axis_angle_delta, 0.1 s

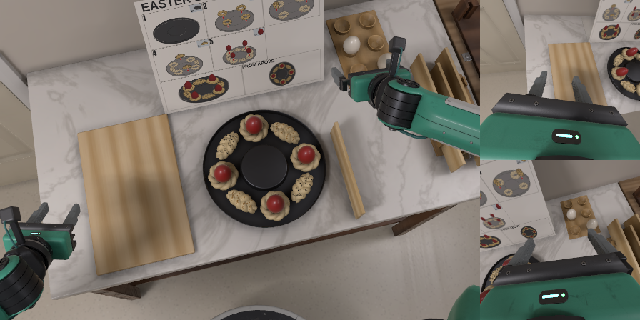R 586 -516 205, 70 -20 -69, -28 -96 0, 110. L 574 177 207, 65 -34 -68, -47 -88 0, 52. Base. Camera 227 -62 1149, 29 -13 -95, -43 -90 -1

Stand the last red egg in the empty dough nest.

right position: -0.7 -3.1 0.5; rotation: -0.04 -0.11 0.99 3.5
left position: 0.0 0.0 0.0
base: 0.0 0.0 0.0
